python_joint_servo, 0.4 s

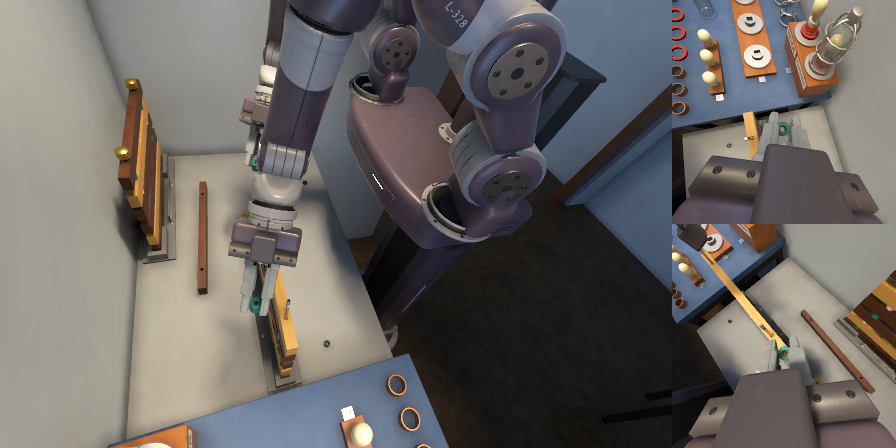R joints 8 6 52 119 -72 -40 6, 356 -94 1057, 34 57 -75, 85 -52 -1, 17. L joints -18 30 19 122 94 -42 -11, 406 233 1067, 27 61 -75, 93 -38 3, 18. Torso joints 856. Base. Camera 433 435 1522, -33 -55 -76, -93 30 19
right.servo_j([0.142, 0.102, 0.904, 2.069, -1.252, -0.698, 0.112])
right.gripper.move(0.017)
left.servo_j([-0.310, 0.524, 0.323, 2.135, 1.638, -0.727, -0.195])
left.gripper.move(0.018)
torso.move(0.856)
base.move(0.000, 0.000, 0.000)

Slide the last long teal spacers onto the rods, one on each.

right.servo_j([-0.046, 0.102, 0.768, 2.098, -1.367, -0.672, 0.258])
right.gripper.move(0.012)
left.servo_j([-0.349, 0.413, 0.334, 2.279, 1.711, -0.735, -0.187])
left.gripper.move(0.012)
